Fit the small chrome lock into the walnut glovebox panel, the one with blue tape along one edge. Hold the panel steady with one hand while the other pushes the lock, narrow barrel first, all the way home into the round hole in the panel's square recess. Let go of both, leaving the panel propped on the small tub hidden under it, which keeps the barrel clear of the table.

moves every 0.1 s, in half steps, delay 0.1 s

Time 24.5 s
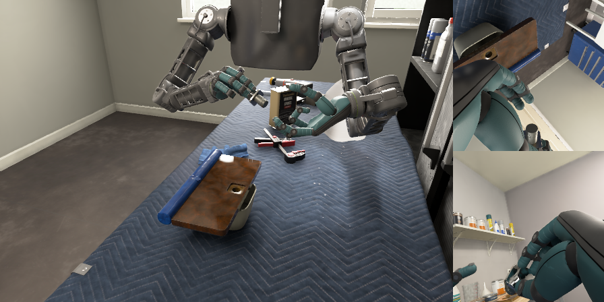C527 R516553428566526429464428440014t515533624i524562625m505562625r490542556e443587544 L534556415408461507540410518064t515493625i524414625m507414625r490459566e614596493

R487530484510466544500 L507552528501516470500
R487530484510466544500 L505554530501518468500
R489530482508466544500 L501554530501518468500
R489530482508466544500 L501552528501518468500
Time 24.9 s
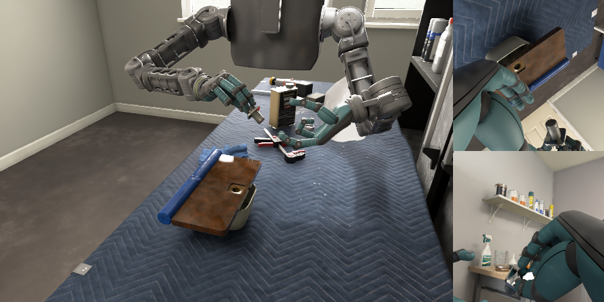C527 R514560425569550448502427432014t515533624i524562625m505562625r490542556e425560536 L536566420404479517524404515064t515493625i524414625m507414625r490459566e620594492

R491530482510466546500 L501552528501518466500
R491528484510468546500 L499554530501518466500
R491528482508468546500e534388451 L499554530501516468500
R493530484508466544500e546418450 L499554530501516468500
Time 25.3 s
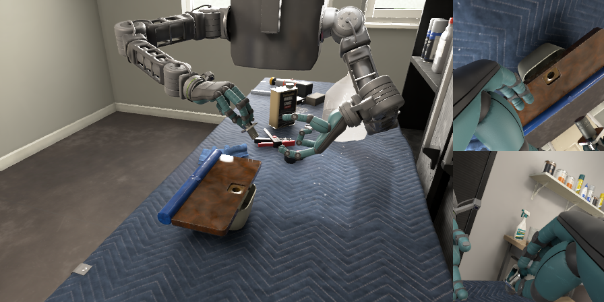C527 R511568423561572467539437433014t515533624i524562625m505562625r490542556e424531526 L536578427404501529503401513064t515493625i524414625m507414625r490459566e624591489

R495532486510466544500 L499554528501516470500
R497530484510468546500 L497554526501516472500
R497530484508468546500 L497556522501512476500
R497532486508466544500 L495554520501510482500
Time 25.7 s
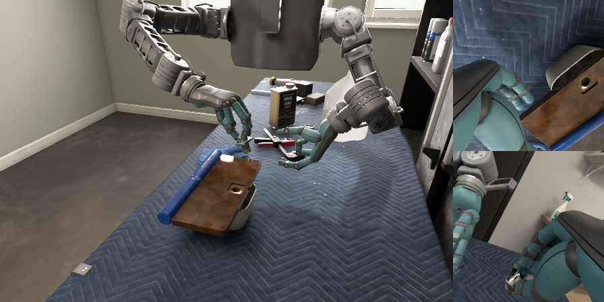C527 R509575420541590484570457443014t515533624i524562625m505562625r490542556e434516516 L536590433410521539483402513064t515493625i524414625m507414625r490459566e625589487

R497534486510468544500 L495554514502506488500
R499536486510468544500e578498457 L492554510500504494500
R502542488508472540500e569518461 L494548506
R500548492505476532500e557532466 L494542504500500498500
